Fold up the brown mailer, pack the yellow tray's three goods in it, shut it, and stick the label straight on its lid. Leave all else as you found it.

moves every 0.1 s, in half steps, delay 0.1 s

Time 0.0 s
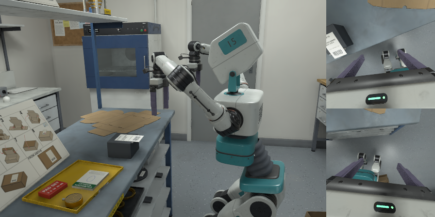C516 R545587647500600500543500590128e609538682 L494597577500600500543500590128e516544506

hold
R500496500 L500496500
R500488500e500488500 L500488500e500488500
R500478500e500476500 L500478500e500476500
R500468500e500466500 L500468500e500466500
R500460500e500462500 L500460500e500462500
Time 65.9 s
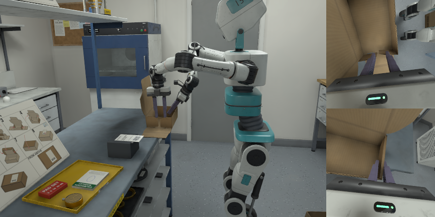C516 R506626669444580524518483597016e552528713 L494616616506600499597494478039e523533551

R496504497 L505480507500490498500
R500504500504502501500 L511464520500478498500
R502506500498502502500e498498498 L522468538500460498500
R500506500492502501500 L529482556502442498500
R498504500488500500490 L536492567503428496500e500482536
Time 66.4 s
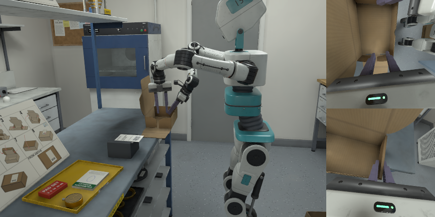C516 R506626668444580521518487597014e552527713 L498611622507600501600493501040e523530553

R498504500488500502495 L537498571503424496500e501482543
R500504500491500503500 L526498575503422496500e502486547
R500502500494502501500 L514498577503422496500e501492553
L495498580503422496500e502498561
L480500584505422497500e505500568
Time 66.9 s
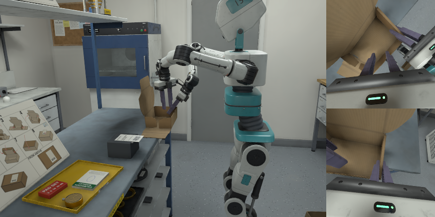C516 R506626668442581513519498598009e555529720 L504610640507599507579490560040e523526565

L474502583505424497500
L475502577503430496500
R500502500502498500500 L480514560502444498500
L485524540502462500500
L493530519502482500500
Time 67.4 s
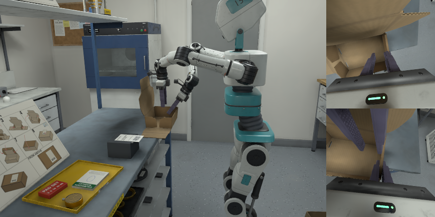C516 R506626668442581513519498598009e555529720 L498611661503599513522487597040e525528584

L497532506502494500500
L498530500
R500502500502500500496 L500532500e500508502
L500540500
R500502502500500498497 L500548500
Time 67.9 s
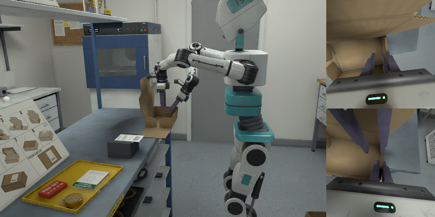C516 R506626668442580513519498598010e555529720 L498615663502599516517484597039e525531586

L500550500
R500502502502500498495
L502536500
L502524500
L502520500
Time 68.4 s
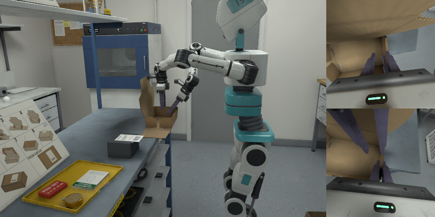C516 R506626668442580513519498598009e555529720 L497616663503598517517483597039e524532585

hold
R498502502500500500500 L498502502500500500500
hold
hold
hold
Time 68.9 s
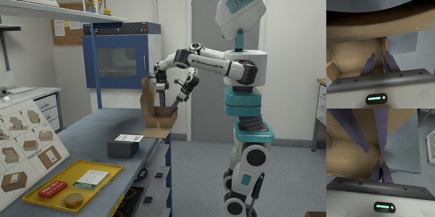C516 R506626668442580512519499598009e556529721 L497615663503599517517483597039e524531585

hold
R498502500502500498500 L502486498496502499500
R498504500505498497500 L502472498492504501500
L500474498
hold
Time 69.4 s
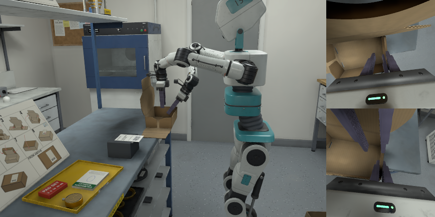C516 R505626668442580512518498598009e555529720 L497612663502599513518486597040e525530586

hold
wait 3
L498502500
L498502498
hold
hold
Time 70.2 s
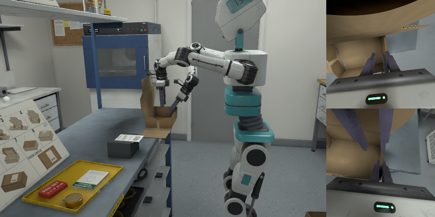C516 R505626668442580512518498598009e555529720 L497611662502599513518487597040e525529586

hold
L496494487500500500521
L495490471
L495488442504500501500e492476436
L496490416508498501500e492470401
L495492394510498502500e497476374
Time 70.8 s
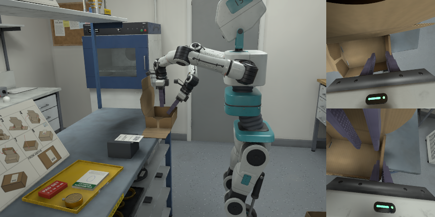C516 R505626668442580512518498598009e555529720 L497610658502599514518486597040e524526579

L497500382512498502500e505486359
R502506500 L502504377514498502500e518496355
R502508500 L502504377514500502500e530506357
L502506377514500500500e541518363
L500510378514498500500e552526371
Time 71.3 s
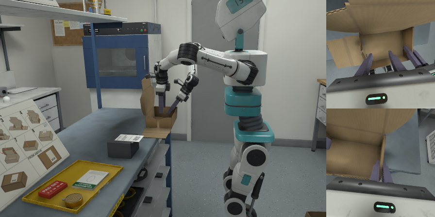C516 R505626668442580512518498598009e555529720 L496609624498596526517474595061e528523541

L500522380512498502500e561536378
R502510500 L499532382512498502500e564544393
L501542385512498502500e571548404
L501546385512498502500
L499548386512498502500
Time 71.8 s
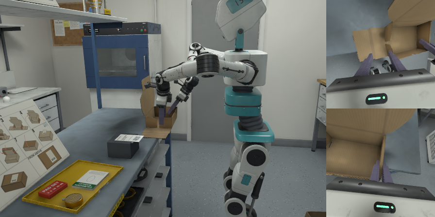C516 R505626668442580512518498598009e555529720 L497615592496592539517462591061e545534509

L498548388512498502500
L500552392512498502500
L498556404510500502500
L497566433506500501500
L497576467504500501500
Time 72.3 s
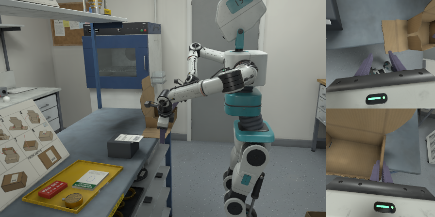C516 R505626668442580512518498598009e555529721 L497628565493587549516452587061e563546494

L499574504504500501500
L501560531504500501500
L503534545504498499500
L504508549506498499500
L504480539508500499500
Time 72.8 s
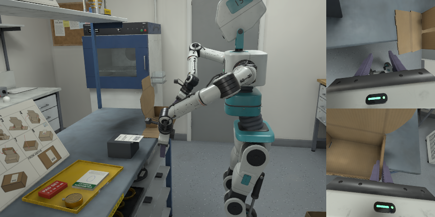C516 R505626668442580512518498598009e555529720 L497646564493584554516448584061e558551497

L504458525511500498500
L501442516511500498500
L502436523512500498500
L499432530511500498500
L492432535509502497500e500486502
